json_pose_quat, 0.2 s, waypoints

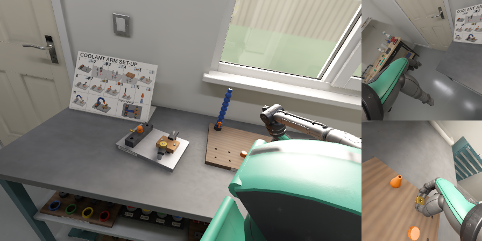R 59 -773 43, 0 0 -100, -88 -47 0, 19, tips 15 29 124, 24 61 125, 6 64 125, -10 40 60, -21 40 54. L 555 -39 488, 0 0 -100, -100 0 0, 96, tips 15 12 123, 21 -106 124, 4 -106 125, -13 -107 122, -28 -104 102. Base. Head -53 26. Camera 135 -74 487, 45 -72 -53, -79 -60 14
{"right": {"position": [0.059, -0.773, 0.043], "rotation": [0.000, 0.858, -0.514, -0.002], "gripper": 0.019, "thumb": [0.015, 0.029, 0.124], "index": [0.024, 0.061, 0.125], "middle": [0.006, 0.064, 0.125], "ring": [-0.010, 0.040, 0.060], "little": [-0.021, 0.040, 0.054]}, "left": {"position": [0.555, -0.039, 0.488], "rotation": [0.001, 0.707, -0.707, 0.000], "gripper": 0.096, "thumb": [0.015, 0.012, 0.123], "index": [0.021, -0.106, 0.124], "middle": [0.004, -0.106, 0.125], "ring": [-0.013, -0.107, 0.122], "little": [-0.028, -0.104, 0.102]}, "base": [0.000, 0.000, 0.000], "head": [-0.932, 0.460]}

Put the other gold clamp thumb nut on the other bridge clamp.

{"right": {"position": [0.066, -0.769, 0.070], "rotation": [0.000, 0.864, -0.503, -0.002], "gripper": 0.004, "thumb": [0.017, 0.042, 0.121], "index": [0.023, 0.055, 0.124], "middle": [0.006, 0.058, 0.123], "ring": [-0.010, 0.041, 0.057], "little": [-0.021, 0.040, 0.053]}, "left": {"position": [0.555, -0.038, 0.488]}}
